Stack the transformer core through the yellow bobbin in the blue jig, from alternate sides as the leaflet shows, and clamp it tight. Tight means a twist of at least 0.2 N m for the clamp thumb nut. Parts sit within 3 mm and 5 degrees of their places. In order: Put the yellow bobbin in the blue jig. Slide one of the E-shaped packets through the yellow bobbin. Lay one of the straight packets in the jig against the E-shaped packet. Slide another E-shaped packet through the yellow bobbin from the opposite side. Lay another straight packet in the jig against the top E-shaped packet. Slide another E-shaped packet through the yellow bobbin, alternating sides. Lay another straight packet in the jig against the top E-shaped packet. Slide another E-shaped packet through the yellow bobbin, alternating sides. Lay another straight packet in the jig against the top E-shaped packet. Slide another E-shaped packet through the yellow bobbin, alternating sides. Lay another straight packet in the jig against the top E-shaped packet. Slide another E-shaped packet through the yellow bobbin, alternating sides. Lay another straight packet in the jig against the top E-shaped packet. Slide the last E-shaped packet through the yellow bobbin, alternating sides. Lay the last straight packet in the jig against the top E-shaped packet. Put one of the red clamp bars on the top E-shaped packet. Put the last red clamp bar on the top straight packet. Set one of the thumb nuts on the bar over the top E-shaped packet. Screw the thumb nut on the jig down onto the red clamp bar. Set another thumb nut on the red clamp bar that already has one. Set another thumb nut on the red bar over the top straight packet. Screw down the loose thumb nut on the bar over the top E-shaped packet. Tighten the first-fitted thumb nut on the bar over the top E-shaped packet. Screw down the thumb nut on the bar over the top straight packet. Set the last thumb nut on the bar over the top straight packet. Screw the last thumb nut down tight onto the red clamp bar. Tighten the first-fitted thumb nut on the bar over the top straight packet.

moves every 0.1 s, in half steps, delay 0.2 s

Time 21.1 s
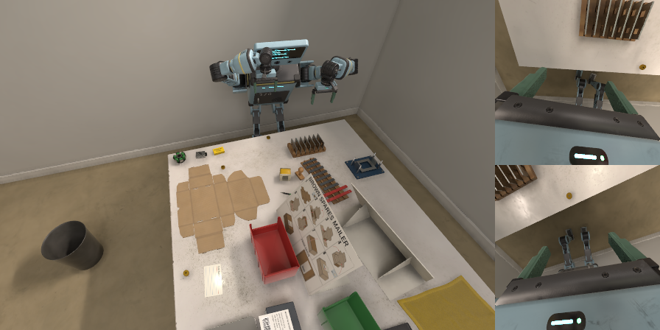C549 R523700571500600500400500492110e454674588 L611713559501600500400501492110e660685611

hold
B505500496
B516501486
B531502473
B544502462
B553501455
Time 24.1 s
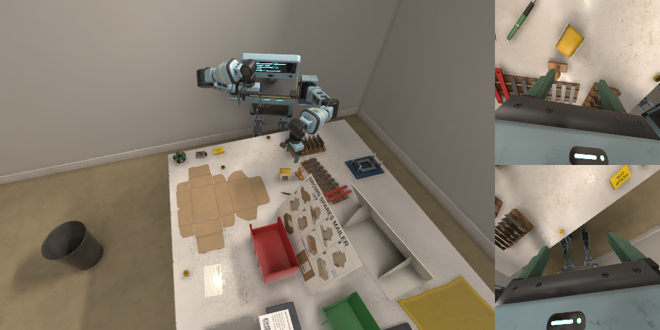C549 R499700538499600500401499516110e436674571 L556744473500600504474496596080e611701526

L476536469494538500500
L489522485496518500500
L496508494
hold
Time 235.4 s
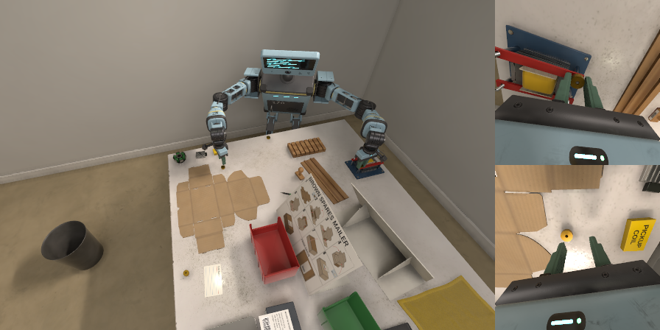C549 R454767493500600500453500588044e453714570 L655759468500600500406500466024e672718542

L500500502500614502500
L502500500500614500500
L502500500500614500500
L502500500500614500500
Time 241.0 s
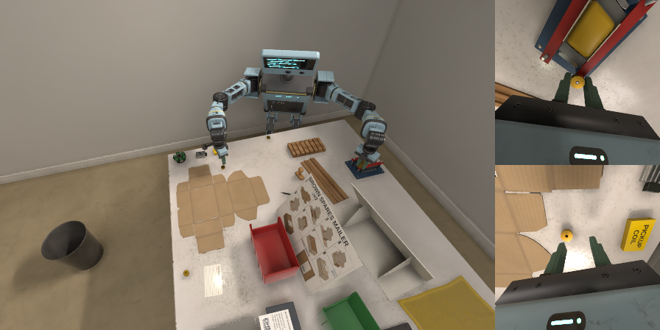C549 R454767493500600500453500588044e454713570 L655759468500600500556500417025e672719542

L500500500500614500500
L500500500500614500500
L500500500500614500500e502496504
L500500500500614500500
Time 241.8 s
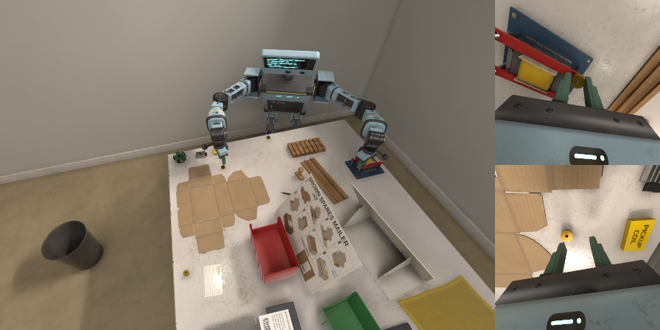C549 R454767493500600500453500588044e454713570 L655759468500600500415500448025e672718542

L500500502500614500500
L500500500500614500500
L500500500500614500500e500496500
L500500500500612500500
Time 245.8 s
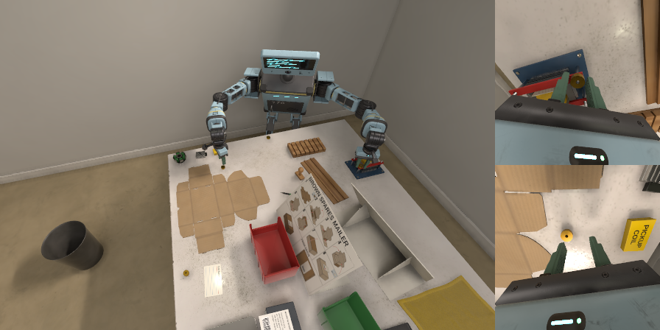C549 R454767493500600500453500588044e454714570 L655760468500600500401500516032e672717542

L500500500500386500500e500498500
L500500502500386500500
L500500500500386500500
L500502500500386502500e502498500
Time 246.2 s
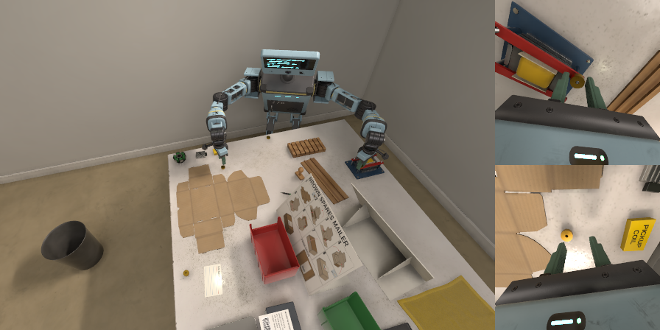C549 R454767493500600500453500588044e454713570 L655759468500600500424500435032e672718542

L500500500500386502500
L502498500500386500500
L500500500500386500500
L500502500500386500500
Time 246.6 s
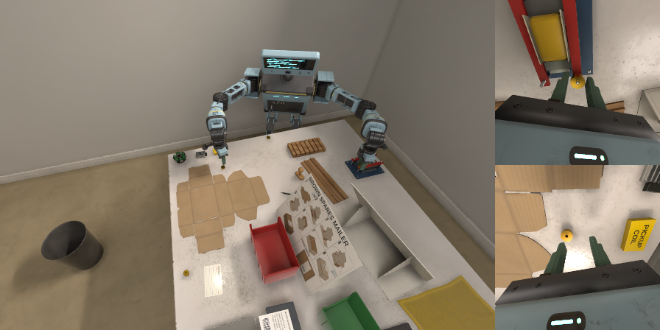C549 R454767493500600500453500588044e454714570 L656759468500600500501500400032e672718542

L500500500500394500468e500498500
L500500500500434500500
hold
hold
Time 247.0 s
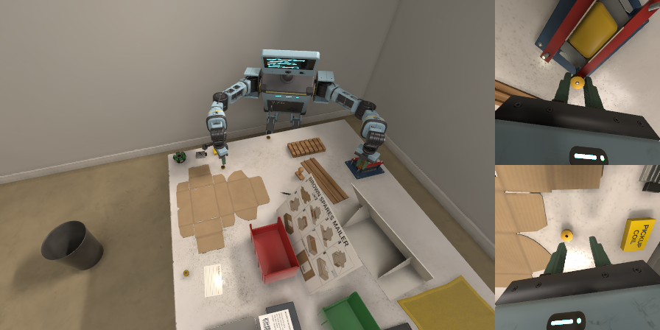C549 R454767493500600500453500588044e454713570 L656760468500600500572500431024e672719542

L500498500500508500500
L500498500500548500500
L500498500500592500500
L500498500500612500500
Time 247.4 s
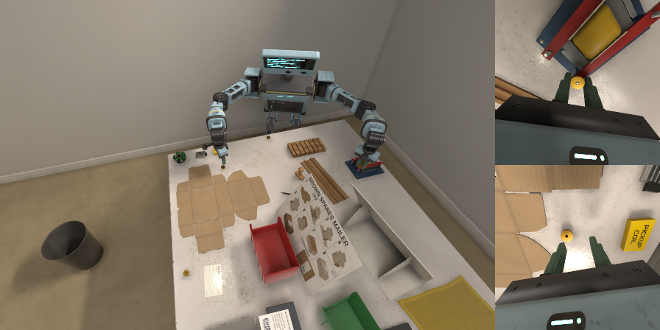C549 R454767493500600500453500588044e454713570 L656760468500600500570500429024e672719542

L498498500500614500500e500496502
L498498500500614500500
L500498500500614500500
L500498500500614500500e500496502
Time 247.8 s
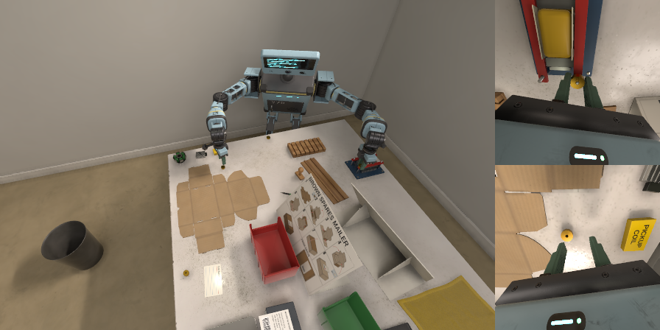C549 R454767493500600500453500588044e454713570 L656760468500600500494500400024e672719542

L500498502500614500500
L500498502500614500500
L500498502500614500500e502496502
L500498502498614500500
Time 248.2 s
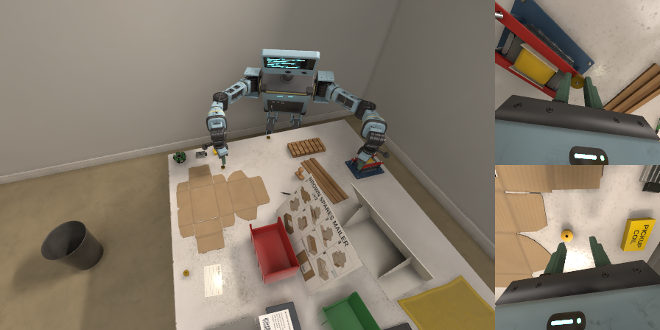C549 R454767493500600500453500588044e454713570 L655760468500600500421500439024e672718542

L500498502498614500500
L500498502500616500500
L500498502500614500500e500496500
L500498502500612500500
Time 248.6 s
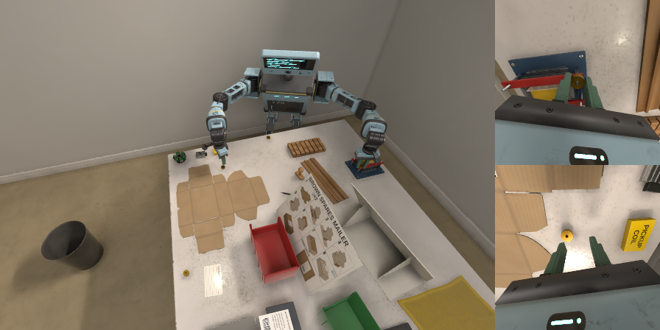C549 R454767493500600500453500588044e453714570 L655760468500600500402500522024e672718542

L500498502500614500500
L500498502500614500500e500498500
L500498502500616500500
L502498500500614500500
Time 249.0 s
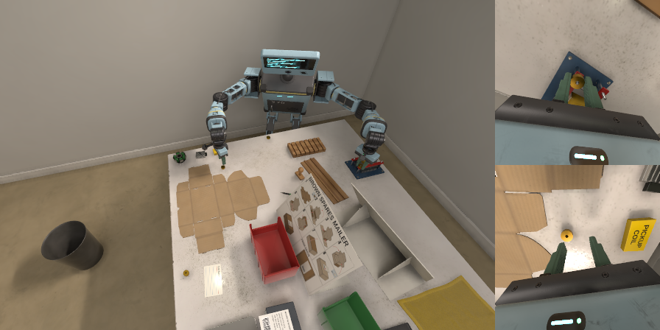C549 R454767493500600500453500588044e454713570 L655760468500600500453500588024e672718542

L502498500500614500500e500492500
L502498500498614500500
L502498500498612500500
L500498500498614500500
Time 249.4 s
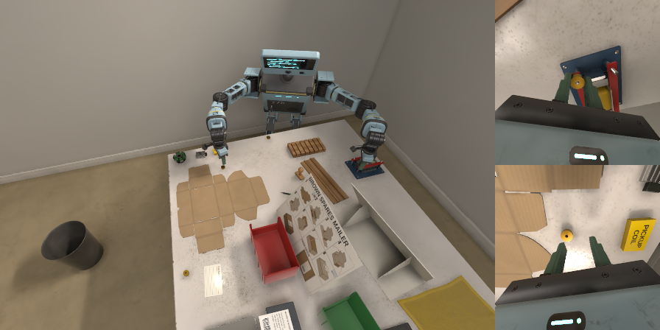C549 R454767493500600500453500588044e454714570 L655760468500600500538500593024e672717542

L500498500498614500500
L500498500498614500500e502496500
L500498500498606500500
L500498500498566500500
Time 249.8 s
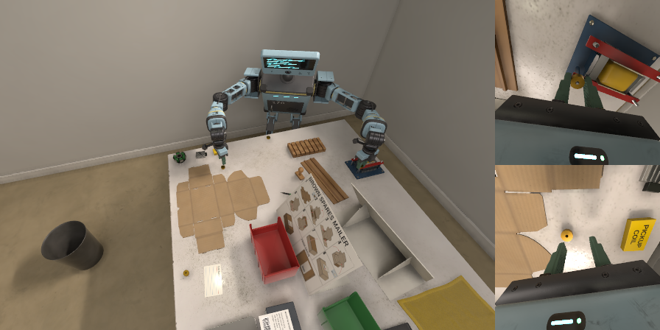C549 R454767493500600500453500588044e453714570 L655760469500600500595500532024e672718542

L500498500500524500500
hold
hold
hold
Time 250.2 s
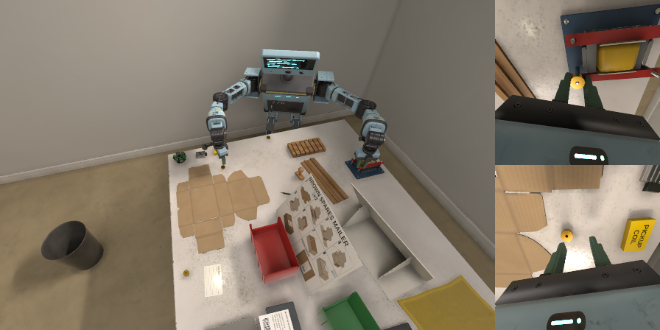C549 R454767493500600500453500588044e454714570 L655760469500600500600500492024e672717542

hold
hold
L500496500
hold
hold
L500496500500500500510
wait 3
L500498500
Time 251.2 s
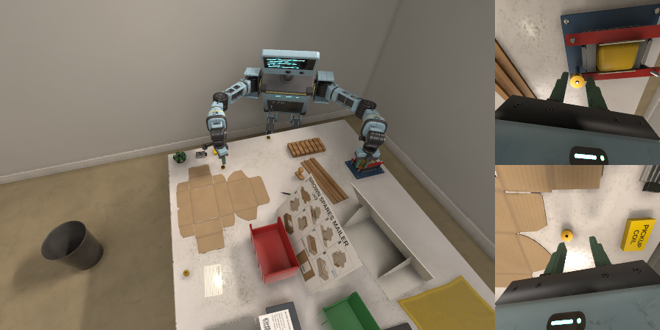C549 R454767493500600500453500588044e454713570 L655759468500600500600500492034e672717542

L500492500
L500478500
L500460500
L494446504
L482440507502496500500
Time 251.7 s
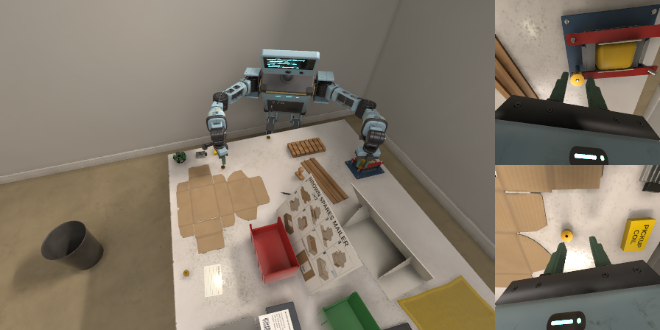C549 R454767493500600500453500588044e454714570 L655757468500600500600500492034e672716542

L459450516504490498510e486472495
L432470528506486498500e490482497
L414492541508482496500e494500500
L401510551508478494500e492506496
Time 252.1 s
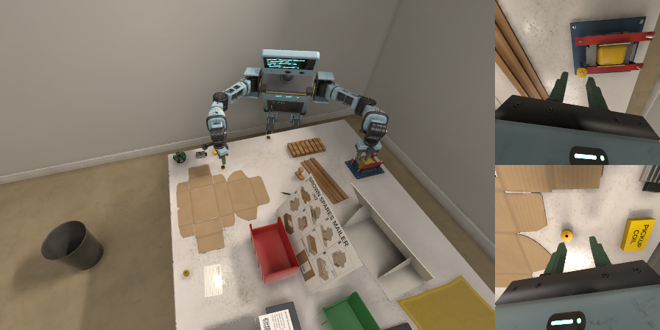C549 R454767493500600500453500588044e454713570 L651745470500600501600500495042e669711541

L395518556506476494500e490496493
L391518560504476496500e488490493
L395516562504476496500
L394518564504476496500
